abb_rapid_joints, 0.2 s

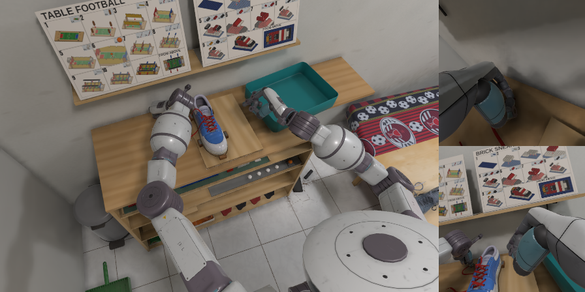R joints 73 41 -34 120 20 -54 85, 821 -104 993, 52 63 -57, 85 -33 41, 0, tips 30 54 100, 26 60 154, 8 54 93. L joints 108 18 -71 50 29 -81 93, 1057 211 778, 16 -3 -99, -55 -83 -6, 0, tips 24 -49 132, 28 -65 135, 9 -54 83. Torso joints 316. Base. Camera 176 271 1826, 51 -20 -84, -37 -93 0
T_ROB_R: MoveAbsJ [73.4,41.3,-33.7,120.3,19.9,-54.3,84.5], vmax, fine, tool0;
T_ROB_R: g_MoveTo 0.0;
T_ROB_R: Set_thumb [29.6,54.3,99.9];
T_ROB_R: Set_index [25.7,60.1,153.8];
T_ROB_R: Set_middle [8.3,54.2,93.1];
T_ROB_L: MoveAbsJ [107.7,17.7,-71.0,50.4,28.6,-80.8,92.7], vmax, fine, tool0;
T_ROB_L: g_MoveTo 0.0;
T_ROB_L: Set_thumb [24.3,-48.7,132.0];
T_ROB_L: Set_index [28.0,-64.5,135.2];
T_ROB_L: Set_middle [9.1,-53.7,83.2];
Set_torso [315.8];
Set_base [0.0,0.0,0.0];

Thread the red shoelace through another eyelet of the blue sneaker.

T_ROB_R: MoveAbsJ [73.4,41.4,-33.7,120.4,19.9,-54.3,84.5], vmax, fine, tool0;
T_ROB_R: Set_thumb [30.0,55.5,99.5];
T_ROB_R: Set_index [25.5,59.8,153.6];
T_ROB_R: Set_middle [8.2,54.8,92.5];
T_ROB_L: MoveAbsJ [108.0,17.9,-70.8,50.7,28.6,-81.3,92.5], vmax, fine, tool0;
T_ROB_L: Set_thumb [25.4,-56.2,129.4];
T_ROB_L: Set_index [29.8,-56.8,131.0];
T_ROB_L: Set_middle [9.1,-54.2,80.2];
Set_base [0.2,0.0,0.0];
